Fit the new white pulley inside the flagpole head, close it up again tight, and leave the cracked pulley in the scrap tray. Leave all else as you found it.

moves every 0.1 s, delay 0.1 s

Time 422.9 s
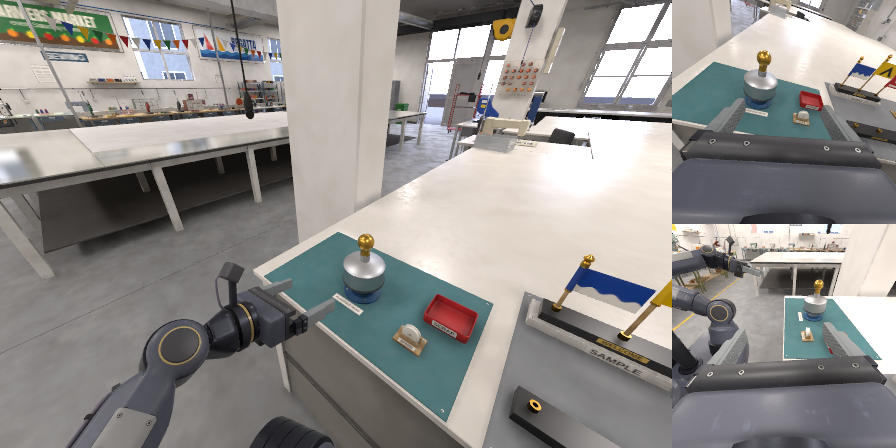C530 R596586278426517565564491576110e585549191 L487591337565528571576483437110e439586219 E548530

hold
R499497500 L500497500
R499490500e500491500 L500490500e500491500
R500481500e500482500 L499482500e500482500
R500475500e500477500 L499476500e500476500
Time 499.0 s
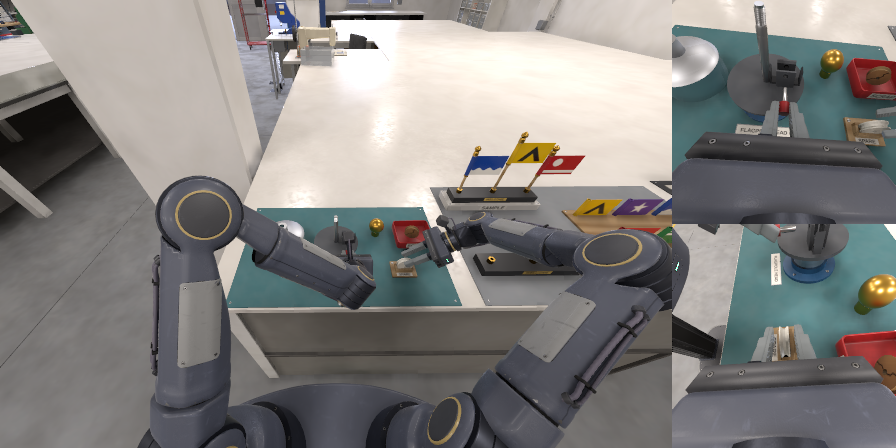C545 R552654362420560499499500600028e604574298 L508645361499558582600500501014e454556308 E500545

hold
hold
hold
hold
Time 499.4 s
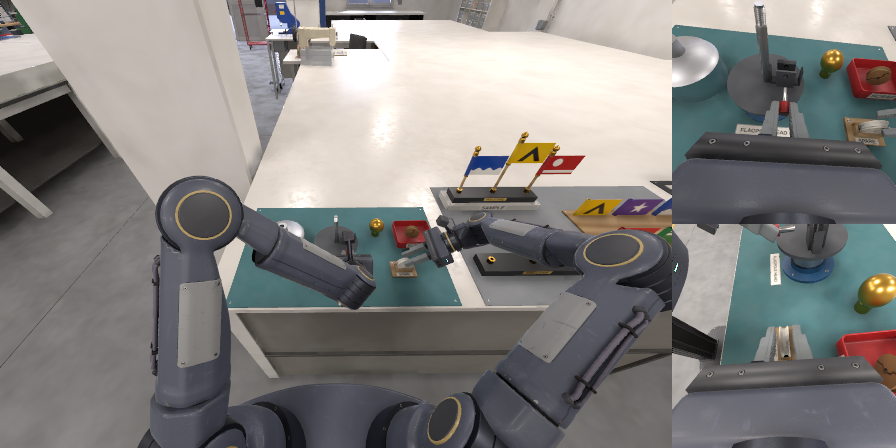C545 R552654362420560500500501600016e604574298 L508645361499558582600500501014e454556308 E500545

hold
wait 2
R499488499
R498476499
R494469501
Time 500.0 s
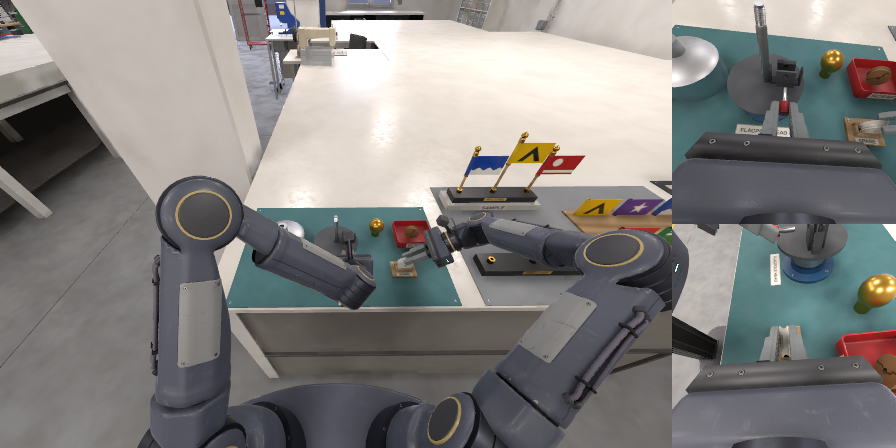C545 R552653362420560500500501600013e604573297 L508645361499558582600500501014e453556308 E500545

R488468504
R476469511
R464471517
R457473521
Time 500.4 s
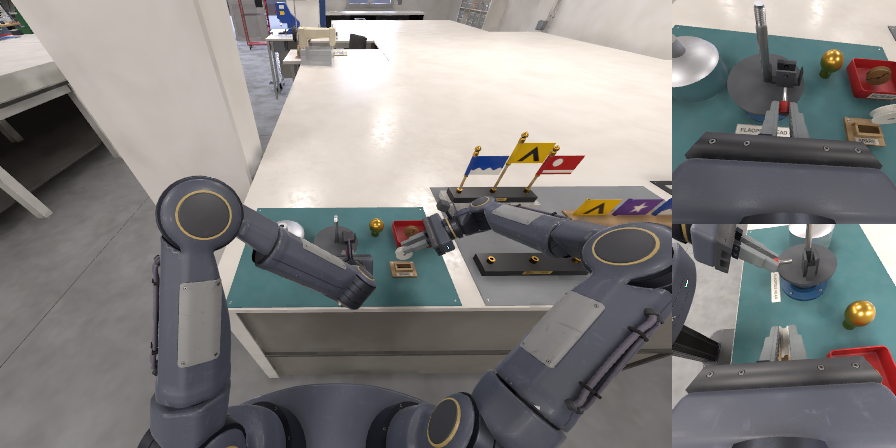C545 R548640364420560500500501600013e600567296 L508645361499558582600500501014e453556308 E500545

R455473521
R455473521501500500500
R455475520
R453484516e481504519
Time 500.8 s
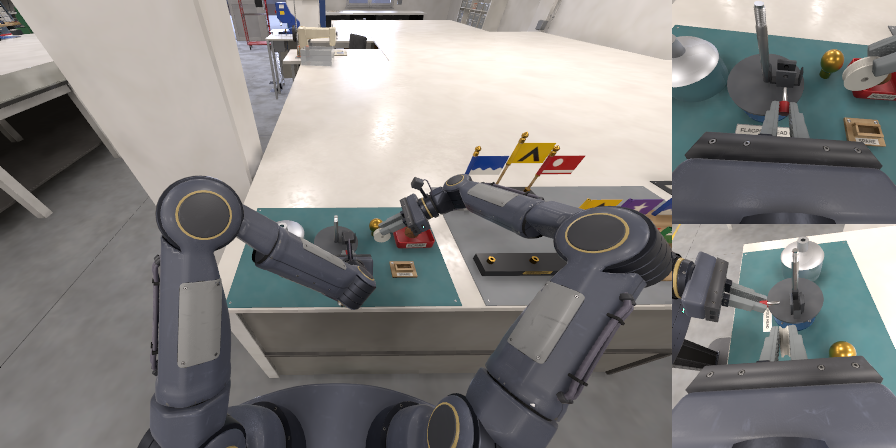C545 R530629373420560499500500600013e591565302 L508645361499558582600500501014e454556308 E500545

R452492512
R458500507
R469504502
R480506499
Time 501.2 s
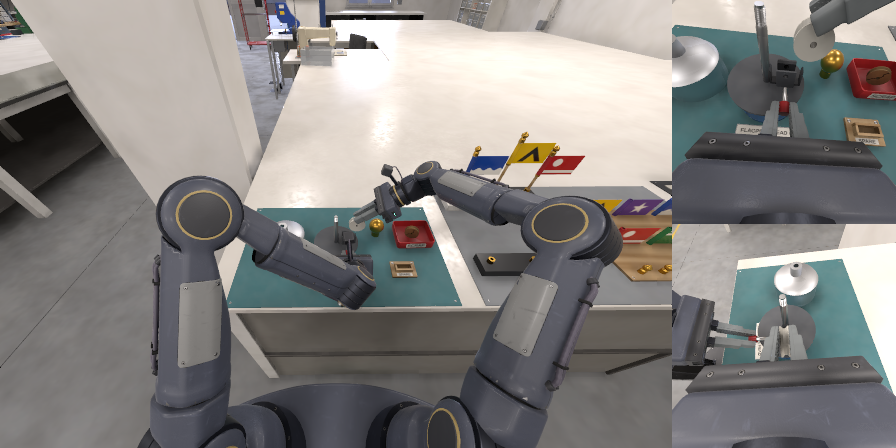C545 R512626379420560499499500600013e584567309 L508645361499558582600500501014e454556308 E500545

R488504499
R495501499
hold
hold
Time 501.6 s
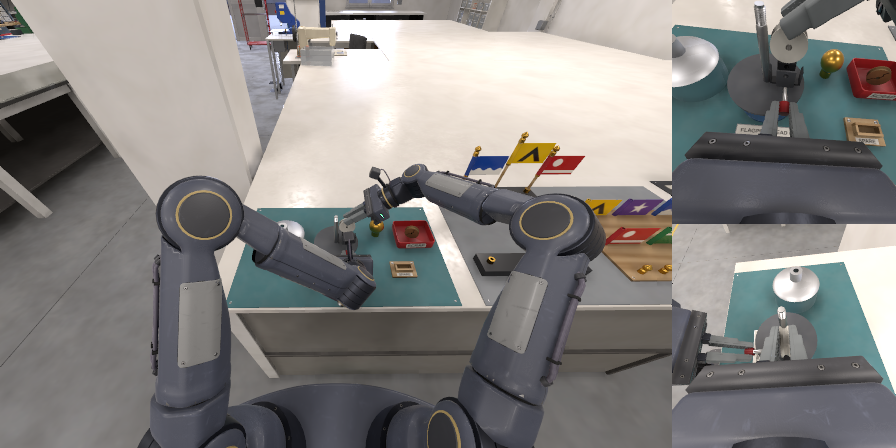C545 R506628379420560500500500600013e581567311 L508645361499558582600500501014e454556308 E500545

hold
hold
hold
R500500499
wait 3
R499506499
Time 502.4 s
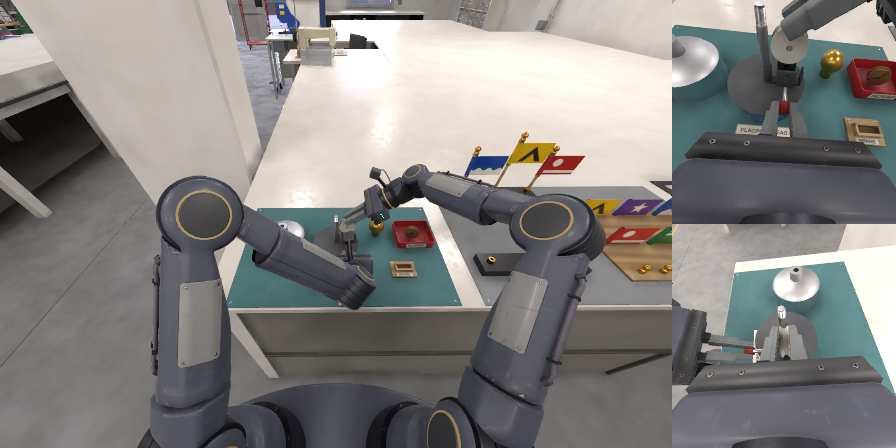C545 R506628379420560500500500600013e582567311 L508645361499558582600500501014e454556308 E500545

R499514499
R500517499
R500515499
R500514499
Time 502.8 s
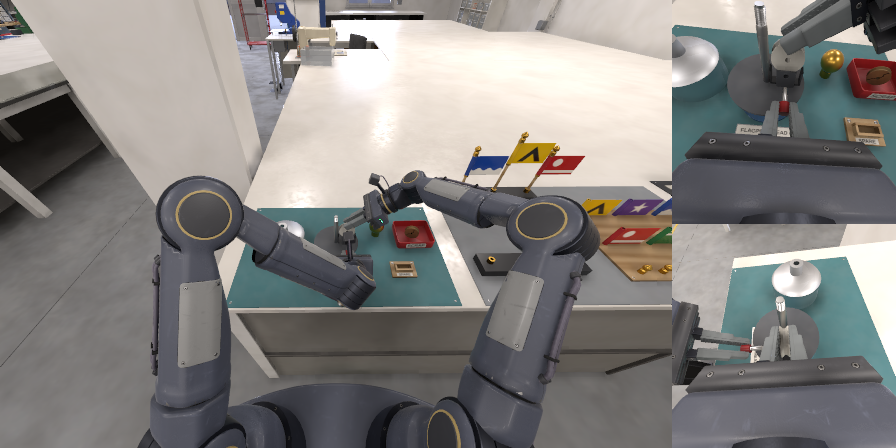C545 R506633379420560500500500600013e582569312 L508645361499558582600500501014e454556308 E500545

R499513499
R499510499
R500507499
hold
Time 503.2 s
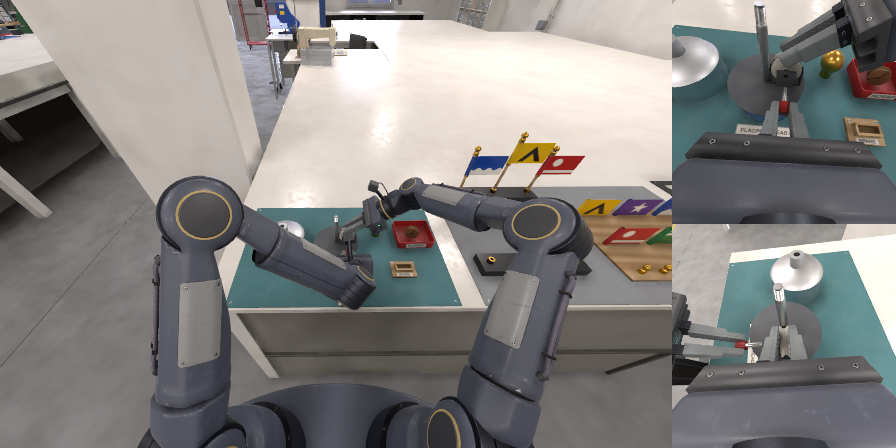C545 R506638379420560500500500600013e582571314 L508645361499558582600500501014e454556308 E500545

hold
hold
R499500499500500500517
hold
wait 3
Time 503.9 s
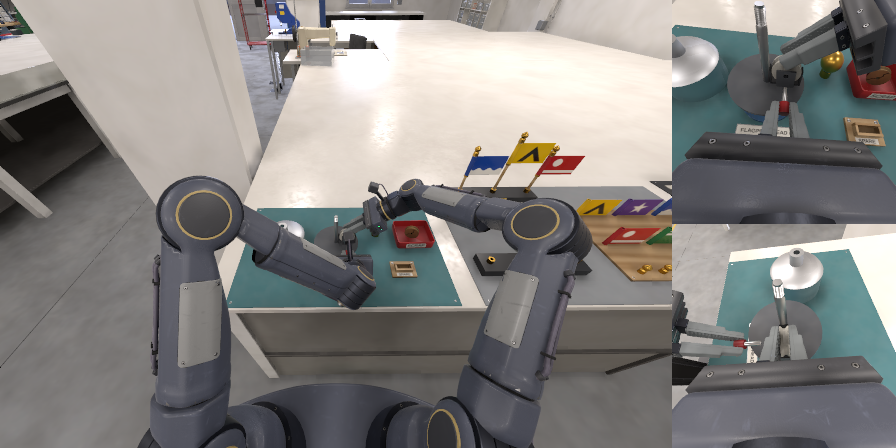C545 R506639379420560500500500600020e583572314 L508645361499558582600500501014e454556308 E500545

hold
R502492499
R506480499
R514467499 L499499503
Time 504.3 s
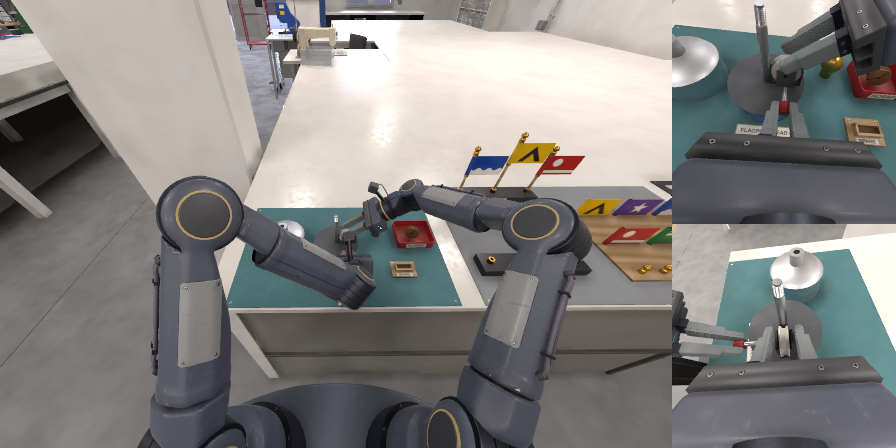C545 R507639379420560500500500600030e583572313 L508645361499558582600500501014e454556308 E500545

R522458499 L499499510
R526458499 L499500513
R523465499 L500500510
R517475499 L500499506
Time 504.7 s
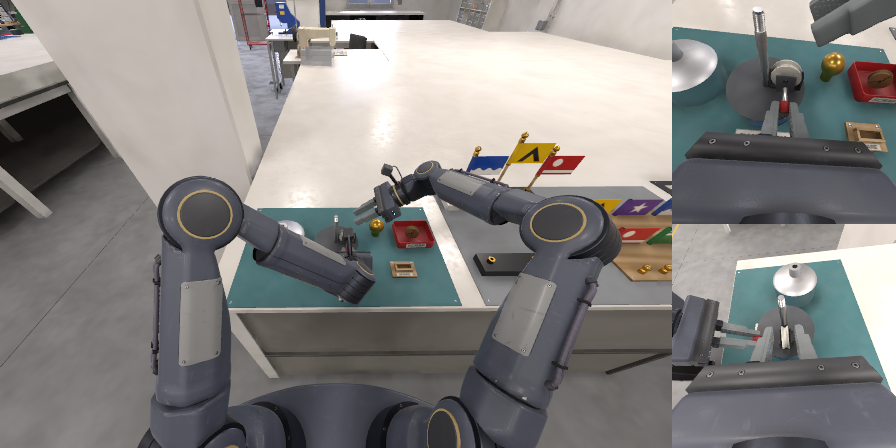C545 R515623379420560500500500600030e584565307 L508645365499558582600500501014e453556309 E500545

R510485499
R505492499
hold
L499499499
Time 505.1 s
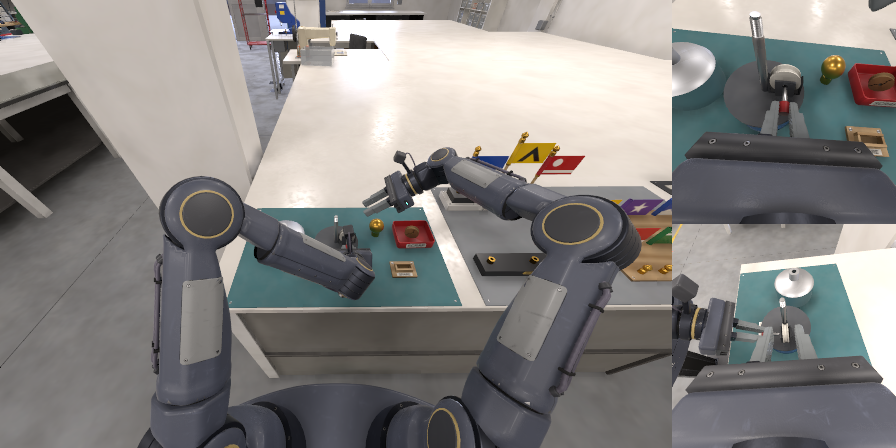C545 R520616380420560500500500600030e585563305 L508645367499558582600500501014e453557309 E500545

hold
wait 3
L499499501
L499499503
L499499505
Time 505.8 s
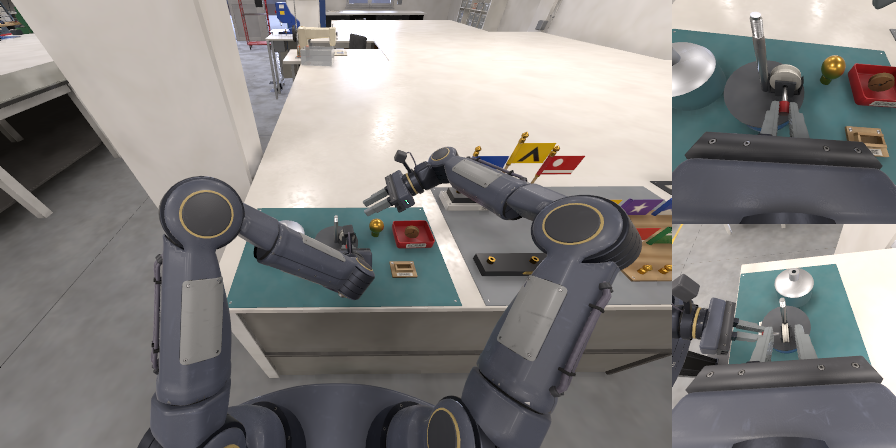C545 R520616380420560500500500600030e585563305 L508645367499558582600500501014e453557310 E500545

L499499505
L499499504
L499499504
L499499504
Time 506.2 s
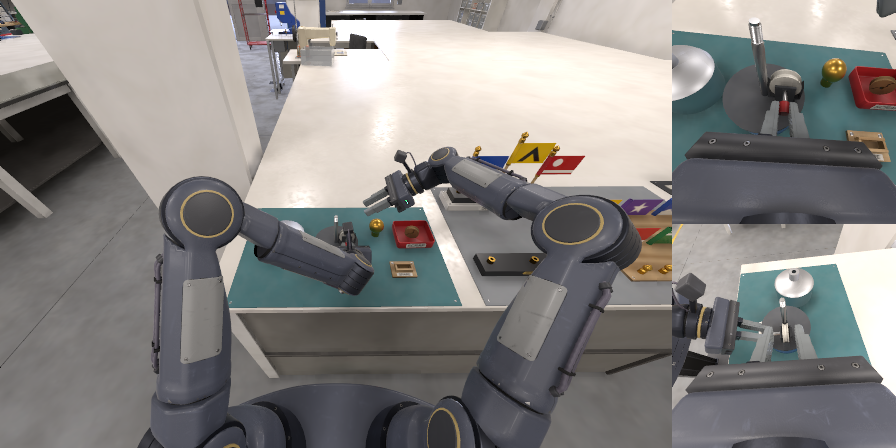C545 R520616380420560500500500600030e585563305 L508645369499558582600500501014e453557310 E500545

L499499505
L499499504
L499499504
L499499504
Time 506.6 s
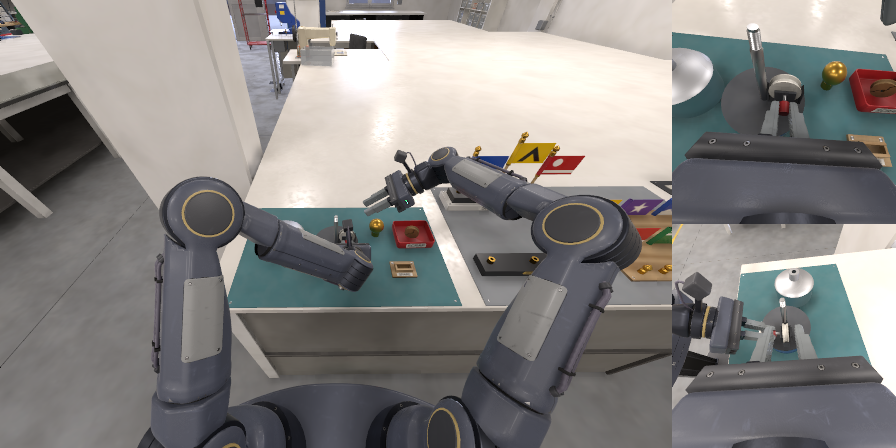C545 R520616379420560500500500600030e585563305 L508645372499558582600500501014e452558311 E500545

L499499504
L499499505
L499499504
L499499502
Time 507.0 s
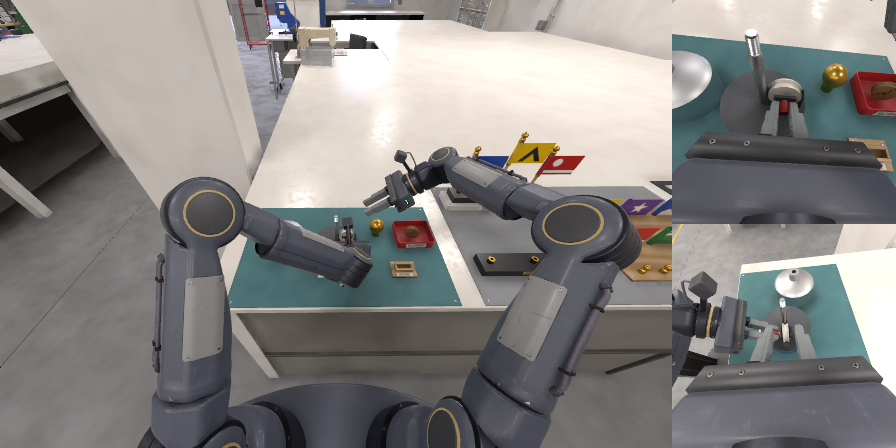C545 R520616379420560500500500600030e585563305 L508645374499558582600500501014e452558311 E500545

hold
hold
L499499500500500500516
hold
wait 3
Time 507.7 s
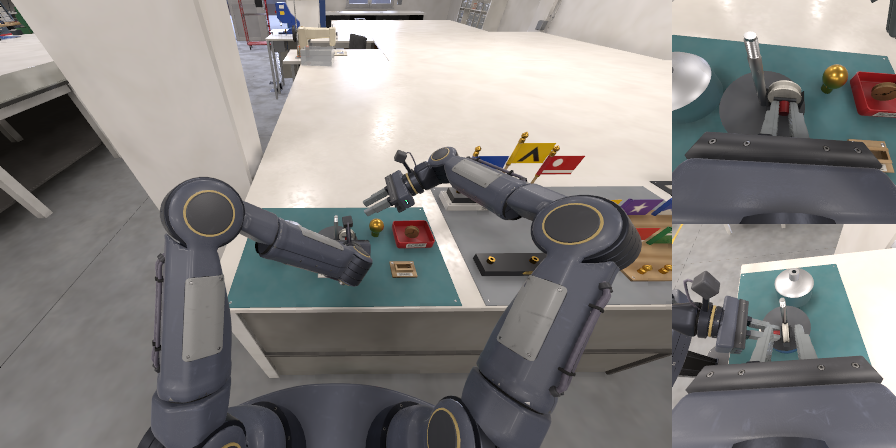C545 R520616380420560500500500600030e585563305 L508645374499558581600501501022e452558311 E500545

hold
R502503502500500496506 L501496495
R505510507500500490500 L501489486
R507516512500500485513 L494482478
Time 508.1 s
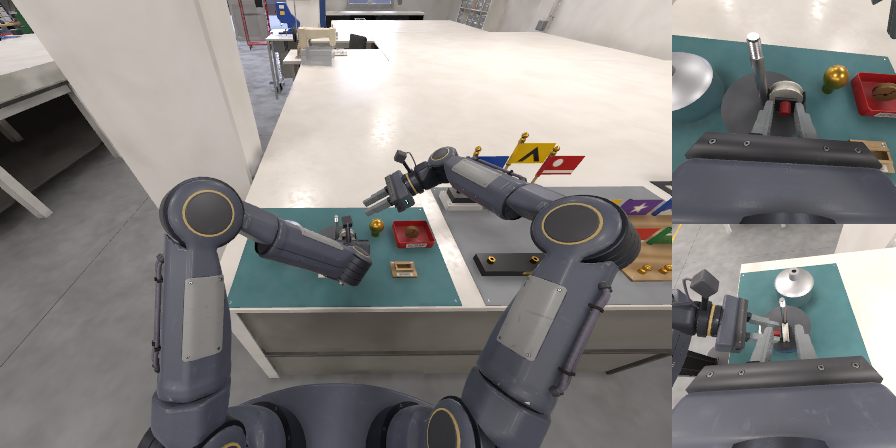C545 R521617380421561500500500600030e584563305 L508645374499558581600500501030e452558311 E500545

R508519513500500482500 L481477476501498499500
R509519514501500481507 L467476481501497500500
R510519514501500481500 L455478489500496500500
R510519514500500482507 L449483497500496500503
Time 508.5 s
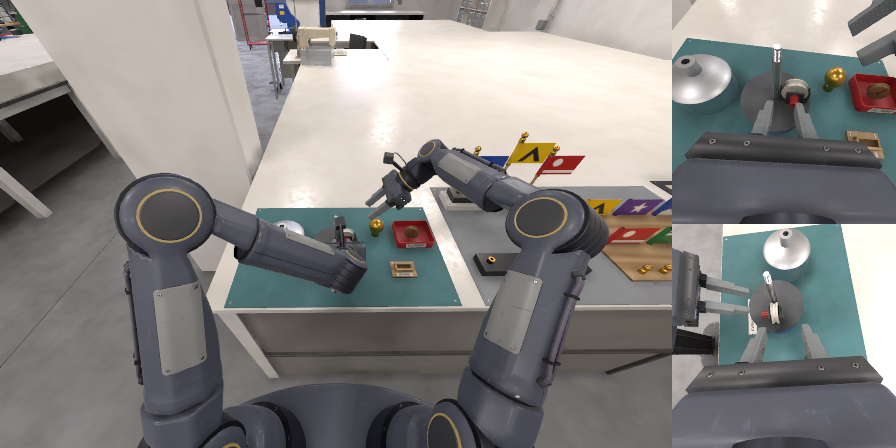C545 R524624386438578500500500600050e577564310 L501636365498557582600500503030e445551302 E500545

R510519514500500482500 L446486502500495500500
R510519515500500482507 L446491509500495500511
R511518514501500482500 L449498516500494500500
R511518514501500482507 L450505522500493500513
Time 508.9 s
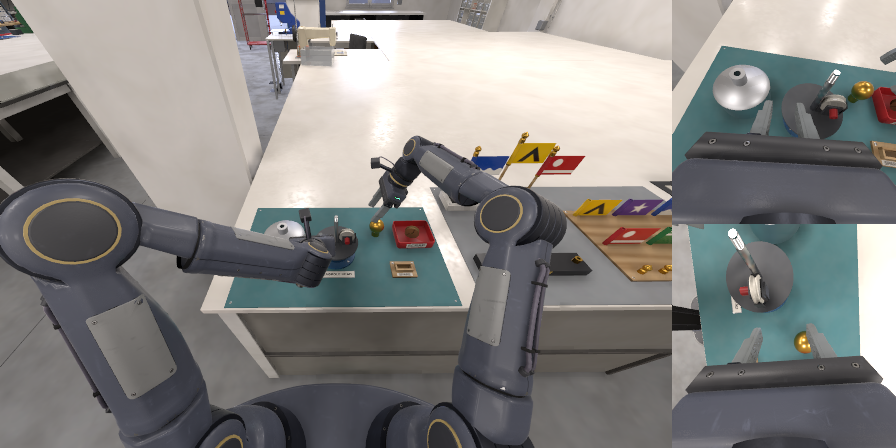C545 R529632392459591499499501600064e568567316 L480631366493557582600500509040e432545291 E500545

R511518514500500482500 L455510527500493500500
R511517514500500482506 L462511527501494500506
R511516513501500483500 L471510521501495500500
R509512511501500485503 L480507514
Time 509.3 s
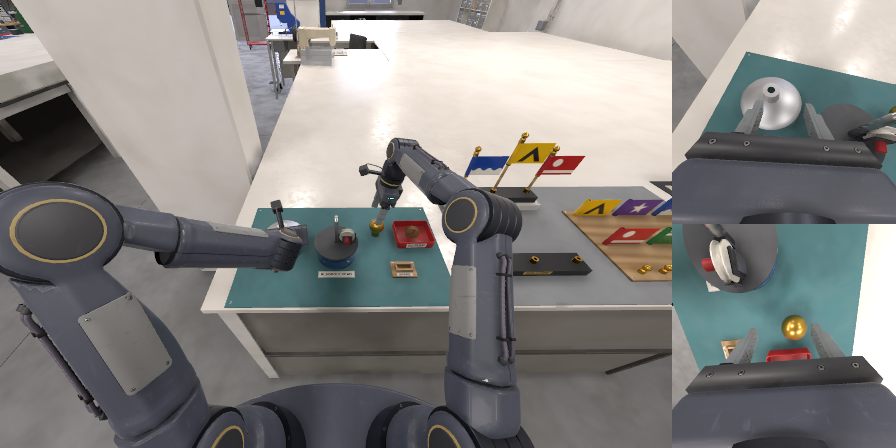C545 R534640398483599499500501600077e558572322 L462634377486557581598500518059e427547292 E500545

R506508507500500489500 L488503508500498501500
R504504503500500494500 L494501504
hold
R501500499
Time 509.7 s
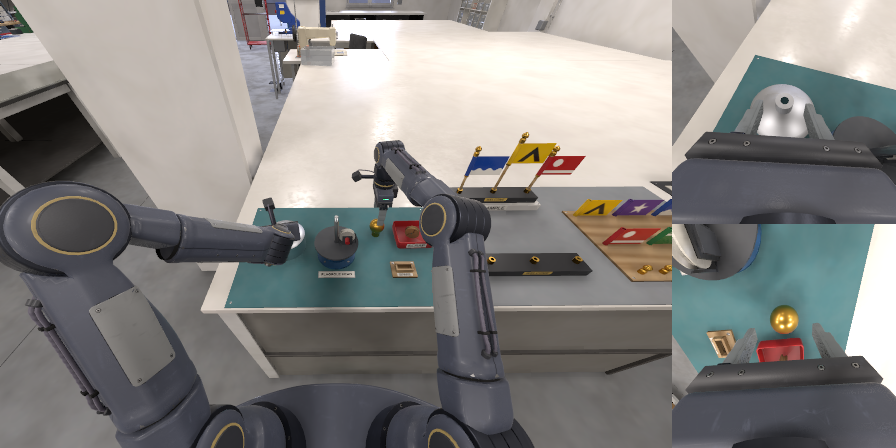C545 R537644402500600500500500600080e552577325 L455637382482557580598500521059e426549294 E500545

hold
hold
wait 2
R501499498 L502500499
hold
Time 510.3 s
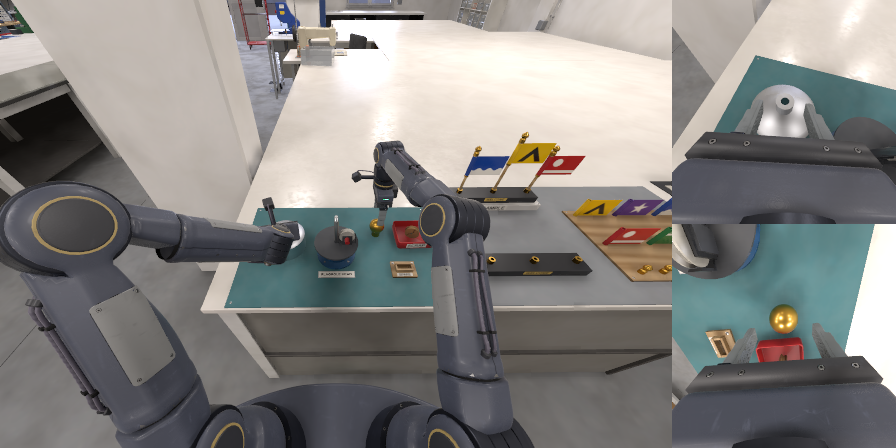C545 R536644402500600500500500600080e552577325 L456636382482557580598500521059e426549294 E500545

hold
hold
R500510499500500500497 L500509506500500500495
R499521499500500500492e504509504 L500519513500500500491
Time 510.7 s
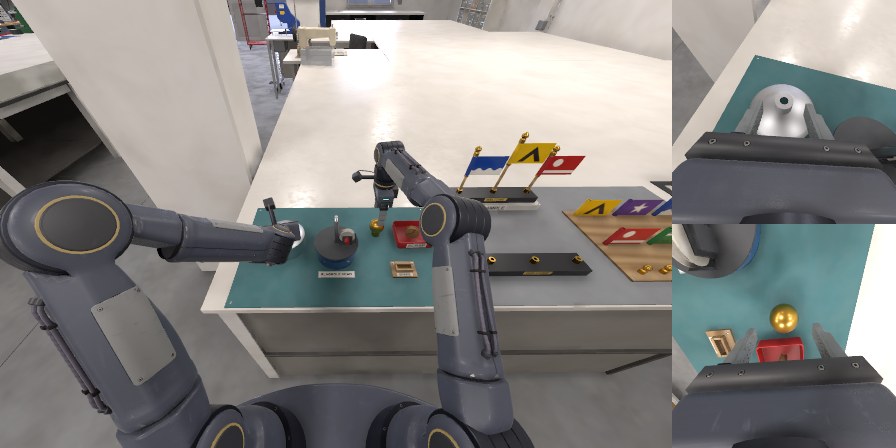C545 R537645402500600500499500600080e552577326 L456638383482557580598500521059e426550296 E500545

R499533499 L498523518
R499536499500500500491 L497518518501500500493
R500532498 L497512513
R500525498 L499507508
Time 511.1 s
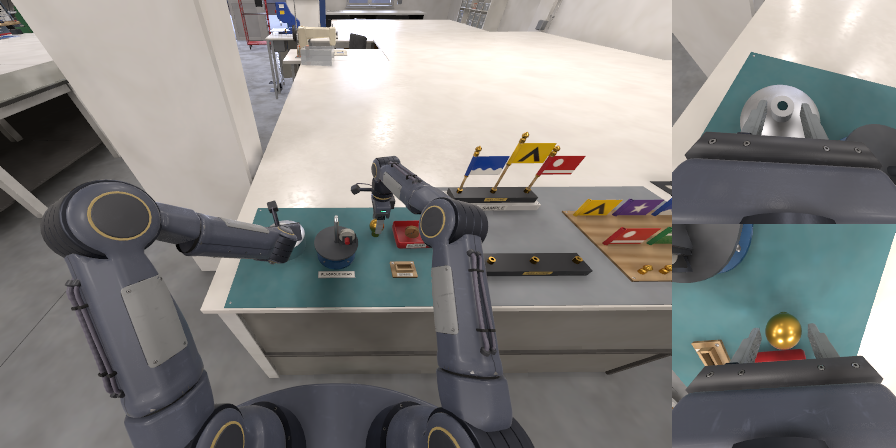C545 R536658402500600499499501600067e553581327 L455645389482557580598500521048e427555303 E500545

R500515498501500500500 L499502503
R500509499 L500500500
hold
R501501499
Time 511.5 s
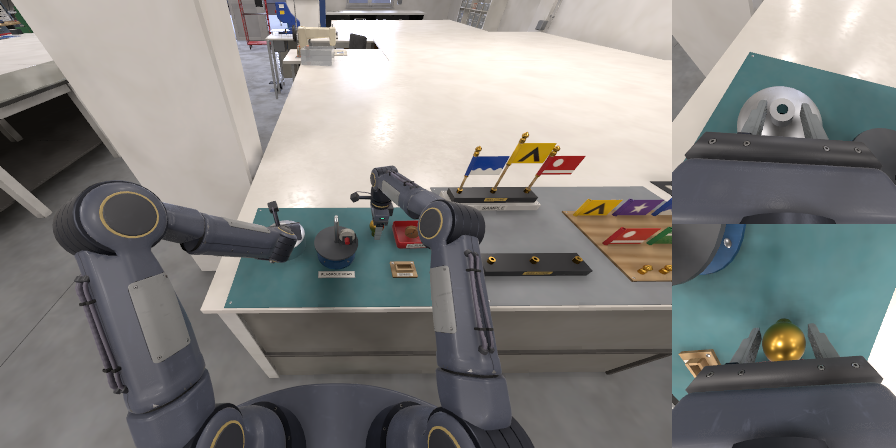C545 R536664402500600500500500600067e553583328 L455647391482557581598500521048e427557305 E500545

hold
R500499499500500500460 L500499499500500500460
R500499499500500500460 L500499499500500500460
R500499498500500500460 L500499499500500500460
hold
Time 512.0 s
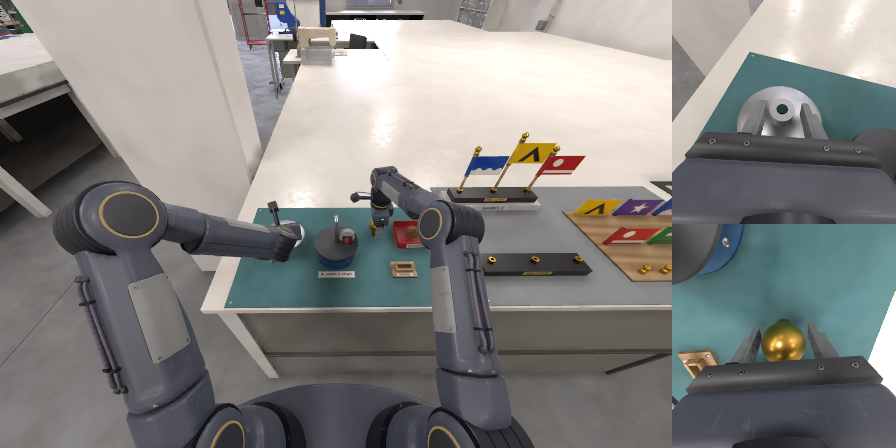C545 R536664402500600500500500600067e553583328 L455647391482557580598500521048e427557305 E500545

R500499499500500500460 L500499499500500500462
R500499499500500500490
R500499499500500500490
R500499499500500500490
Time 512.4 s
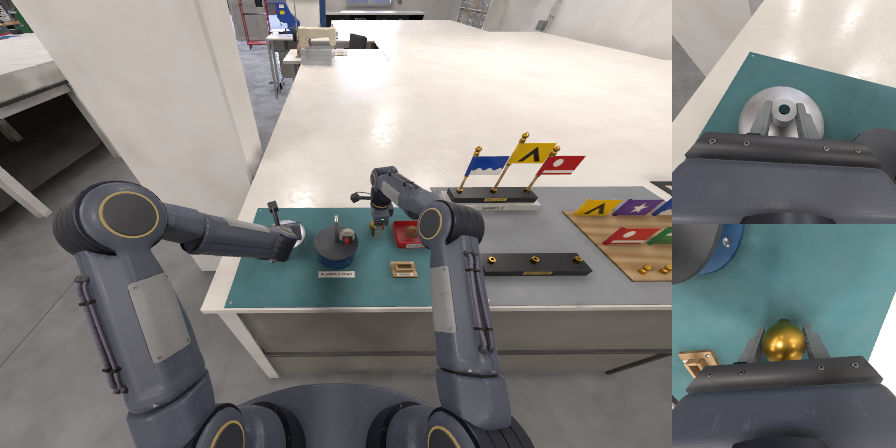C545 R536664402500600500500500600053e553583328 L455647391482557580598500521033e427557305 E500545

hold
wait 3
R501487498 L501485499
R502473497500498500500 L501470499
R507458493501494500500 L502451498
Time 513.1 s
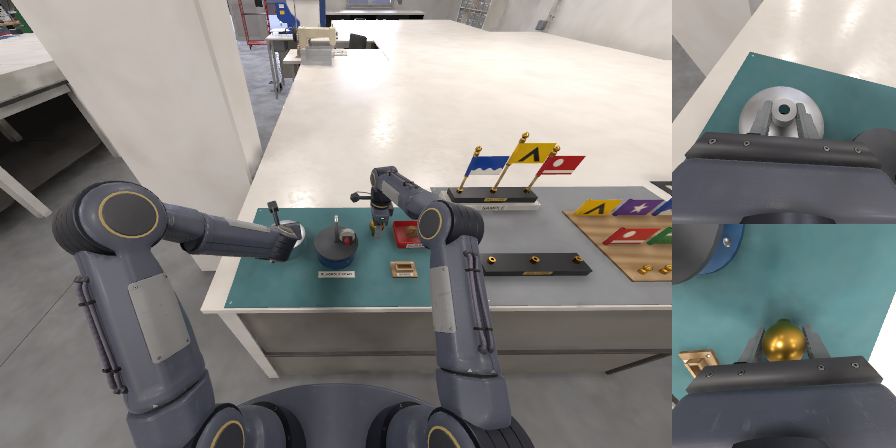C545 R536663401500600499500501600053e553583327 L455646391482557580598500521033e427556304 E500545

R512452488500490500500 L504443497
R518450483500485500500 L509438497
R521452481500482500500 L515440496
R523455480500481500500 L521444495
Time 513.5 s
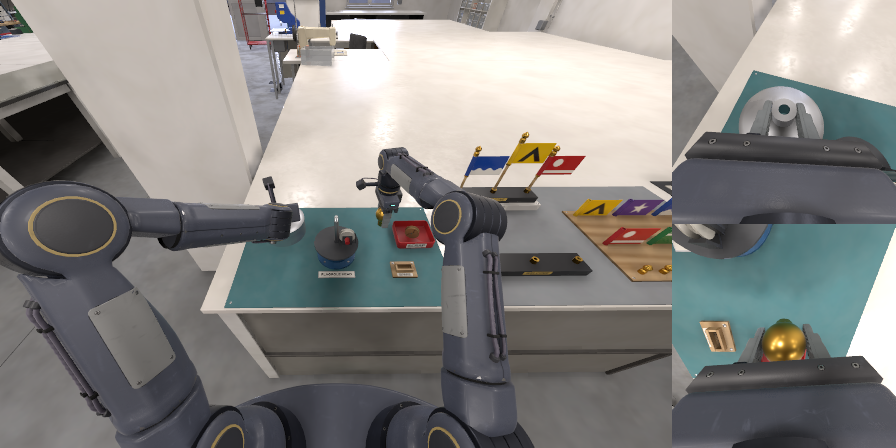C545 R541645398500600500486500599053e557572322 L456624390482557580598500521033e427547291 E500545

R523455480499481500500 L526447494
R523455480499481500500 L534451492
R522456481500482500500 L540458490
R519462483500484500500 L548471489
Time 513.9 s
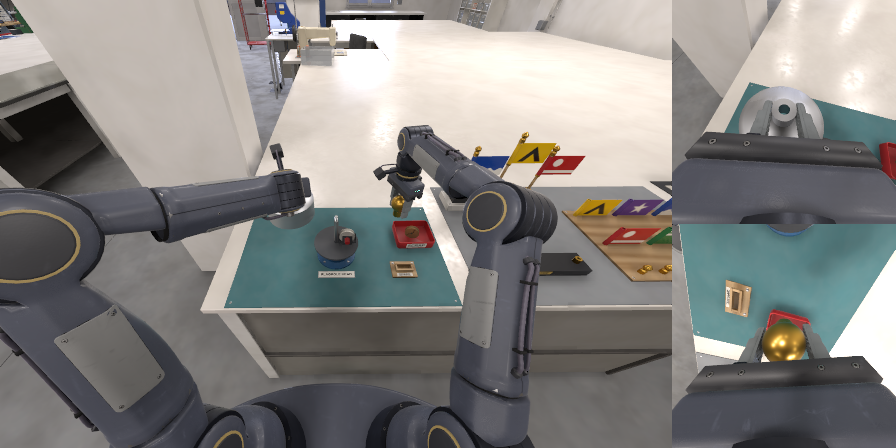C545 R551624389500600500457500590053e565560310 L469601388482557580598500521033e430543285 E500545

R514471486500488500500 L553483488
R509481491500492500500 L557492487
R505489494499492500500 L554497487
R502494497499475500500e506504502 L539507490
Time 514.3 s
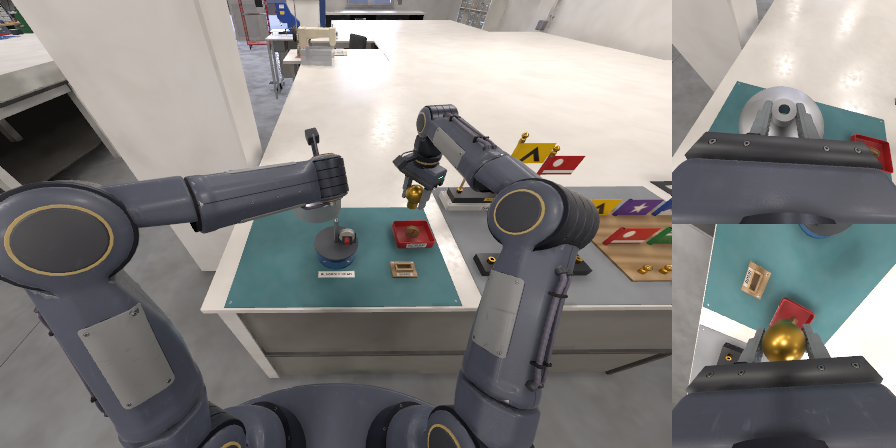C545 R556614385500600500443500582053e567557307 L491595383482557580598500521033e441544291 E500545

R500498499500455500500e509506503 L522514494
R499499499501445500500 L507514497
R499499498500445500500 L501511498
R499498498500465500500
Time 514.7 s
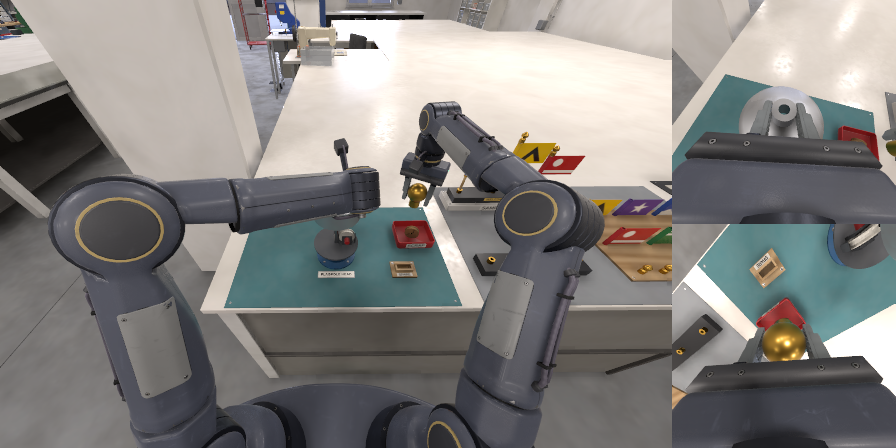C545 R557613384500600500406500533053e571558307 L499600381482557580598500521033e445545294 E500545

R499499499500487500500
L499499499
hold
hold
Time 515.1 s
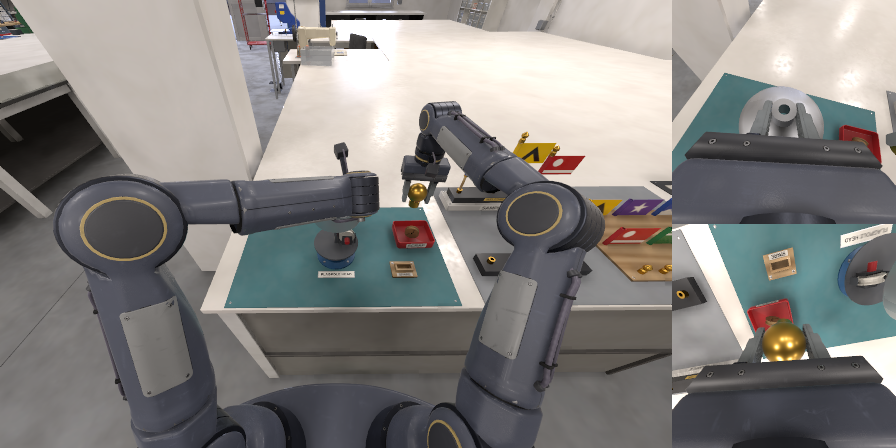C545 R557613384500600500401500512053e571559307 L499601381482557580598500521033e446545294 E500545

hold
L499498498
R498498498 L498498498
R498498498500499500500
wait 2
R500499499500478500500 L499510499
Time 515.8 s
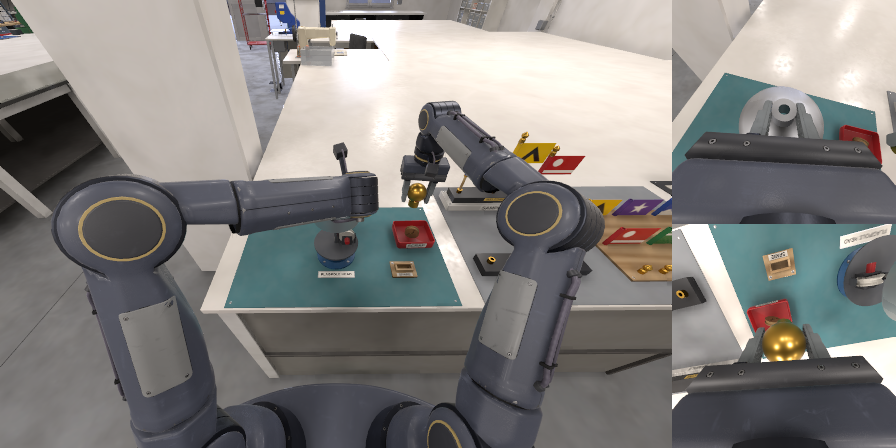C545 R556613384500600500401500512053e571559307 L499601381482557580598500521033e445545294 E500545

R500499499500455500500 L499521499
R500499499500443500500 L499530499e503508513
R499499499500445500500 L500529498
R499499499500443500500 L500527498
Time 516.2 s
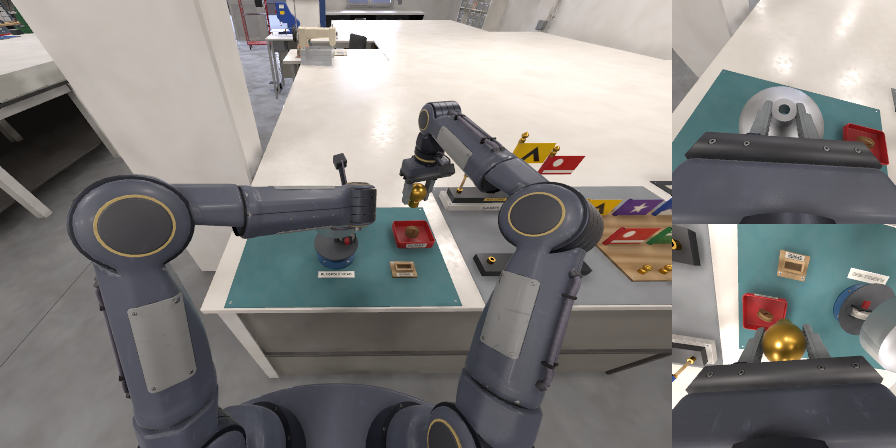C545 R556613384500600500411500454053e573560308 L499610381482557580598500521033e446548298 E500545

R499499498500443500500 L499522498
R500499498500443500500 L499518498
R499499498501444500500e508507504 L499516498
R499499499500444500500 L500516499
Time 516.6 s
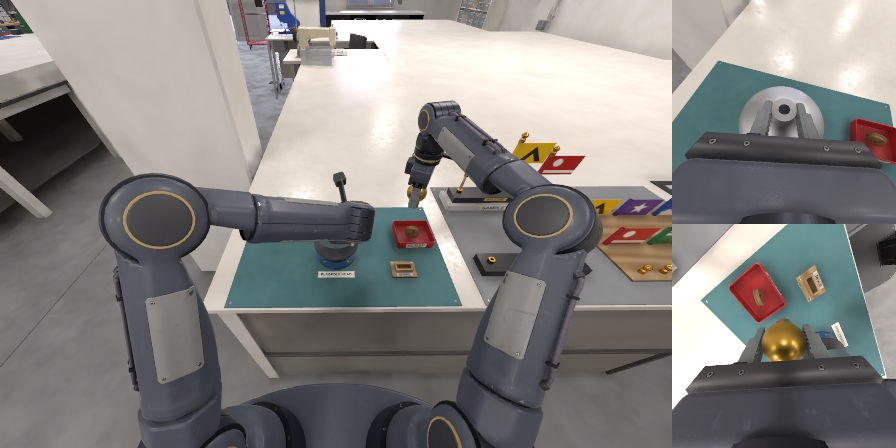C545 R556613384500600499463500407053e575561308 L499619381482557580598500521033e448549300 E500545

R500499499500443500500 L499516499
R499498499500443500500 L499516498
R499498498500447500500 L499515498
R499499499500465500500 L500513499
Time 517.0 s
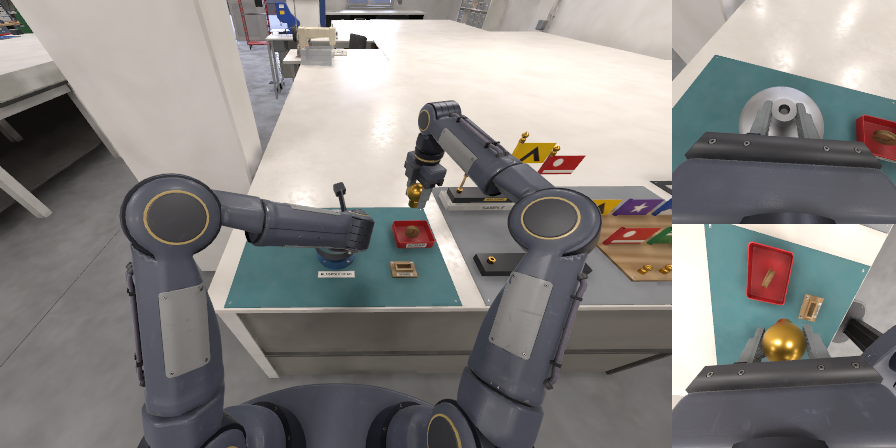C545 R556613384500600500549500413053e578564309 L499627381482557580598500521033e450552304 E500545

R499499499500485500500 L500508499
L499503498
L499500498
hold
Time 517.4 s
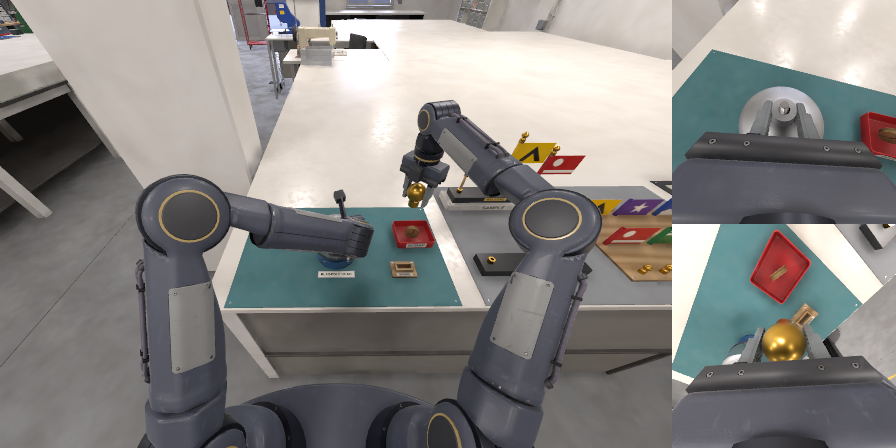C545 R556613384500600500567500426053e578564310 L499630381482557580598500521033e451553305 E500545

hold
L500499499500500500523
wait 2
L499499499
hold
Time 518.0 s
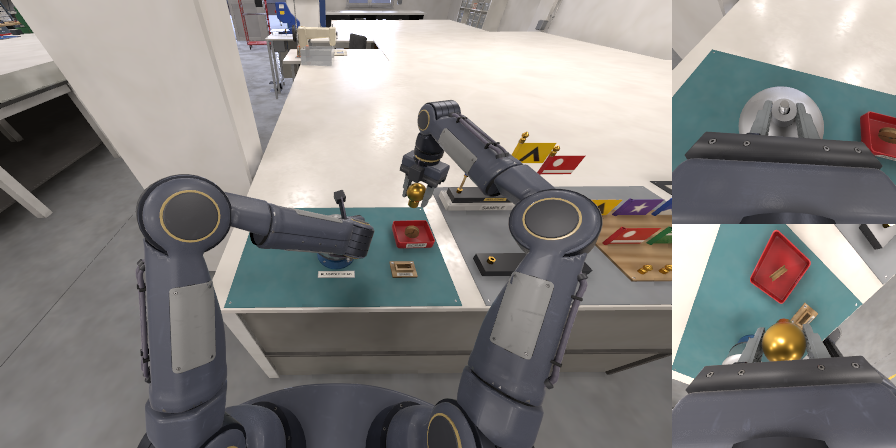C545 R556613384500600500567500426053e578564310 L499630381482557580598500521047e451553305 E500545

hold
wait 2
R493499498500497500500 L501496493
R481499497500493500500 L503488483
R468498495500488500500 L501480472
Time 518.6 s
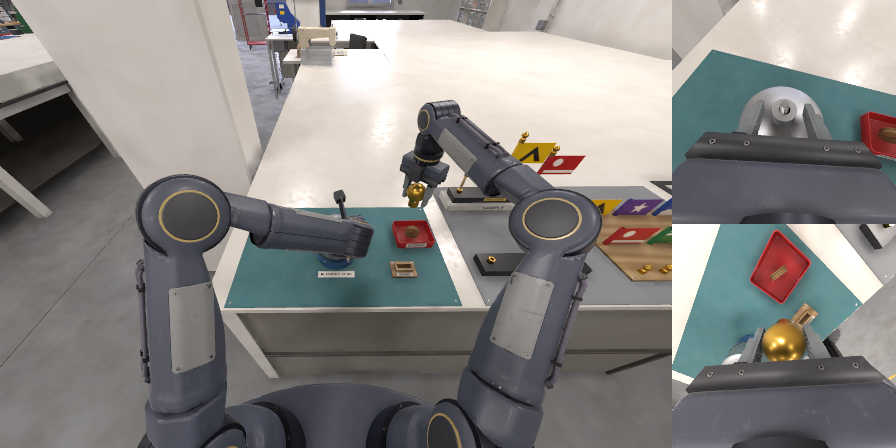C545 R556613384500600500568500427053e578564310 L499630380482557580598500521056e451552304 E500545

R457497494500483500500 L494475463
R452497494501481500500 L480479465
R451498494501481500500 L463486473
R451498495500481500500 L449494481
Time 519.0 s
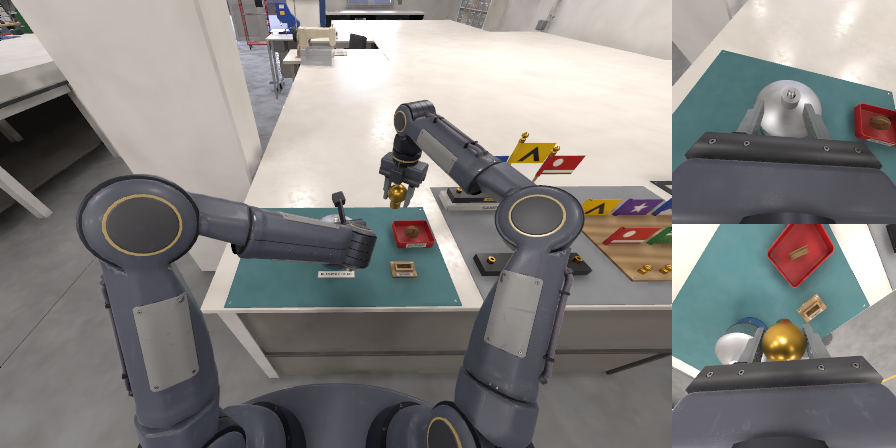C545 R540612383500600500582500443053e572564312 L497621368483557581598500521056e446546295 E500545

R452498495500482501500e477507513 L444497486
R451497494500481501500e475508513 L442498487
R453497493500481500500 L444498487
R453498494500482500500 L450498488
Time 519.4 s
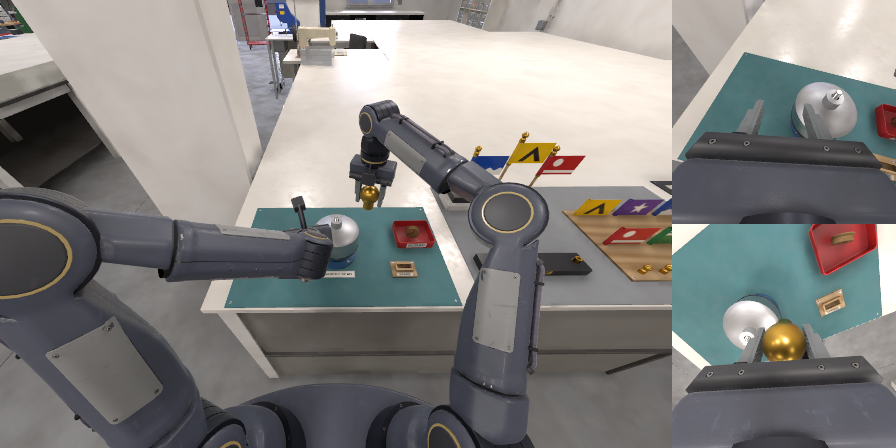C545 R520612381500600500594500467053e563566316 L475620362483557581598500521056e431541280 E500545

R454501494500482500500 L459498490
R463505495500485500500 L471499493
R478511497500491500500 L483499495
R490514499501496501500 L492499497
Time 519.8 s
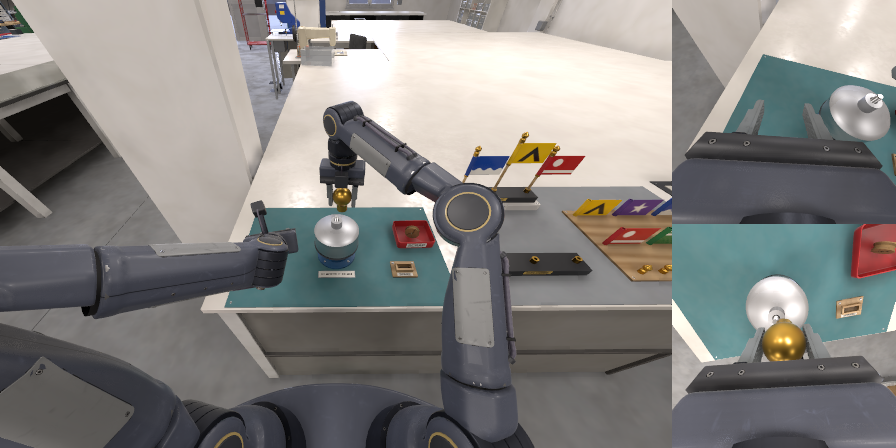C545 R502613379500600500600499492053e551568320 L458619358483557580598500521056e424539267 E500545

R497513499
R500507498
hold
R501499499
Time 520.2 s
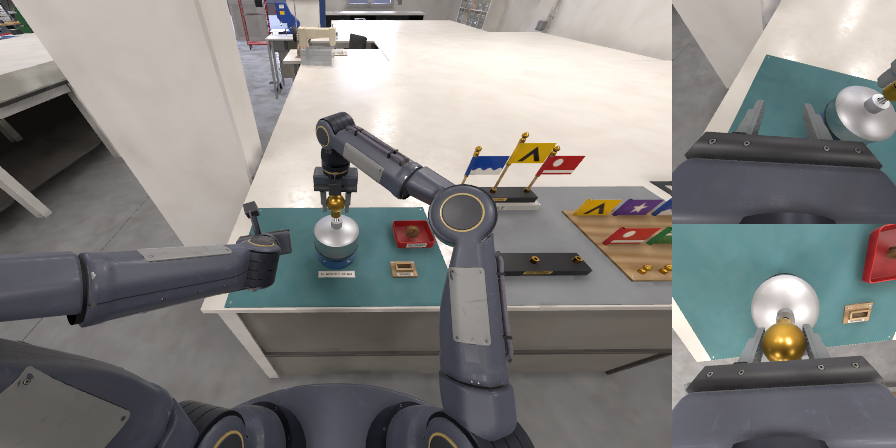C545 R499618379500600500600500495053e551570321 L455619357482557580598500521056e423539264 E500545

hold
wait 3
R502499499 L501499499
hold
hold
